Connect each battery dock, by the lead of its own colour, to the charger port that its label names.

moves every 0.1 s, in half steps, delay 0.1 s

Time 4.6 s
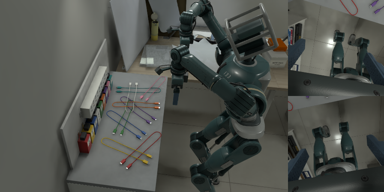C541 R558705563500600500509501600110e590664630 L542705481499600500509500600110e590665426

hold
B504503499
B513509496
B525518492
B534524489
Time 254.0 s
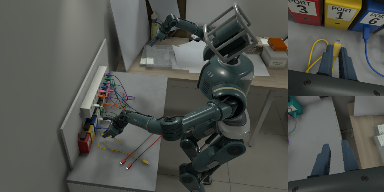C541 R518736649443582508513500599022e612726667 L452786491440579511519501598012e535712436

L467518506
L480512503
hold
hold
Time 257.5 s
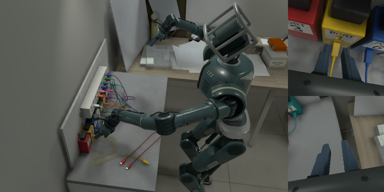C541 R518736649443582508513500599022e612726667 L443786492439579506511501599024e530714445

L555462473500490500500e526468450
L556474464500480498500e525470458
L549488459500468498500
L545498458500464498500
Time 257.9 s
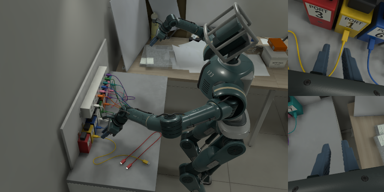C541 R518736649443582508513500599022e612726667 L453781486439579499500501600024e534709438

L541498458500462498500
L541500458502462498500
L541500458502464498500
L543502456500464498500
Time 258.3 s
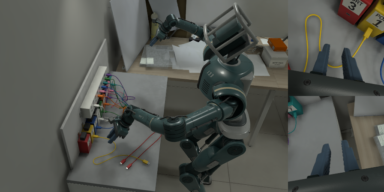C541 R518736649443582508513500599022e612726667 L463781476443580482470500595024e538709432

L541500458500464498500e509494489
L541500458500462498500
L541500458500462498500
L543504458500464498500
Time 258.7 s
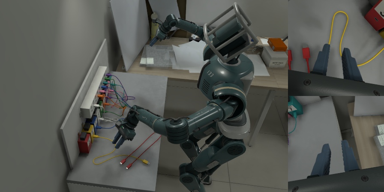C541 R518736649443582508513500599022e612726667 L471781468450581469448500585024e540708430

L541506460502464498500
L537520461502464498500
L532534468500470500500
L519540479500480500500e496514503
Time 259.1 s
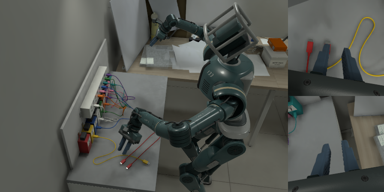C541 R518736649443582508513500599022e612726667 L480785459461581457426500567024e542711427

Re500500500 L509538493e493510509
L502524500
L500510500
hold
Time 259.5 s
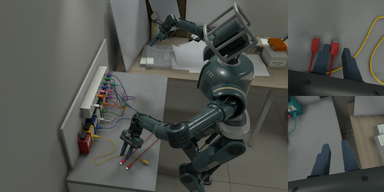C541 R518736649443582508513500599022e612726667 L481790458463582456424500565024e541712428

hold
L497514496
L495528493500498500500
L497532492
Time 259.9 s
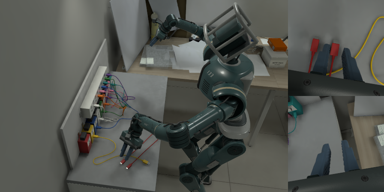C541 R518736649443582508513500599022e612726667 L481793457463582455423500564024e541714428

L500526498
L500514500
hold
hold
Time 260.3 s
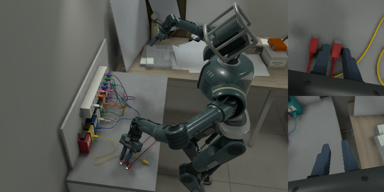C541 R518736649443582508513500599022e612726667 L481797457463581455423500564024e540716429

L500500500500500500476
hold
hold
hold
hold
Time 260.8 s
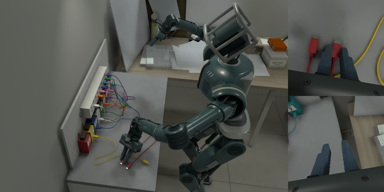C541 R518736649443582508513500599022e612726667 L481797457463581455423500564015e540716429

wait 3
L500484500
L498462502500502500500
L497436504500506500500e509468491
L493416511500510500500
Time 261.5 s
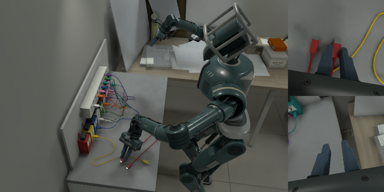C541 R518736649443582508513500599022e612726667 L480789457462581456424500565015e541712427

L485406526498520500500
L477406539498528500500
L472410550498532500500e499462508
L469412558500536500500e496458515
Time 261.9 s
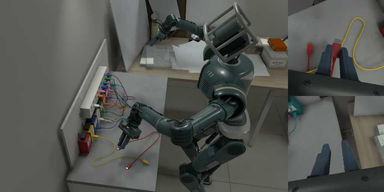C541 R518736649443582508513500599022e612726667 L477772463456581462435500576015e543706426

L468414561500536502500
L468416561498536502500
L468420563498536502500
L469424571500536502500
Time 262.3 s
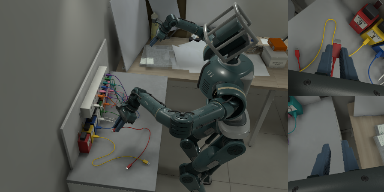C541 R518736649443582508513500599022e612726667 L471754476446580474458501591015e542698429

L477444584500534502500e482474535
L482462597500534502500e476478546
L485478605500536502500e472488550
L486488607500536502500e474492550
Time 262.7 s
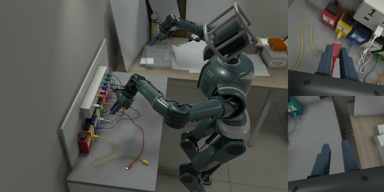C541 R518736649443582508513500599022e612726667 L465742498440580491486501599015e537693439

L482498605500536502500
L473508600500534502500
L455528574502526500500
L441544546502516500500
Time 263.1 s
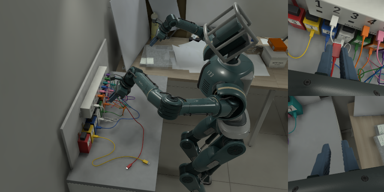C541 R518736649443582508514500599022e612726667 L459744518439579505509501600015e531695451

L446540521502508502500
L461526509500504502500
L478512501
hold
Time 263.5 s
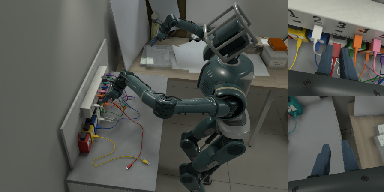C541 R518736649443582508513500599022e612726667 L450750521439579508513501599015e528700457

hold
hold
hold
L492498501e501492506
L486498502
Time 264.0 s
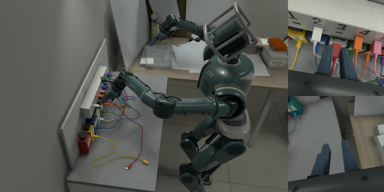C541 R518736649443582508513500599022e612726667 L450750521439579508513501599015e528699457

L484498502
L488502502500500502500
L490504501
L492504501
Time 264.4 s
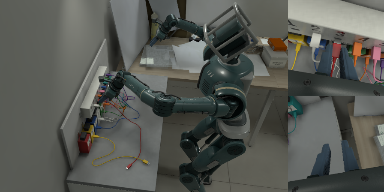C541 R518736649443582508513500599022e612726667 L447750521438578508513501599015e527700459

L490502501
L486502502
L482502502
L476502503
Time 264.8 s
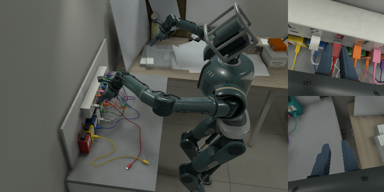C541 R518736649443582508513500599022e612726667 L446750522439579507513501599015e527700460

L472502504
L470502502
L474502503501500504500
hold
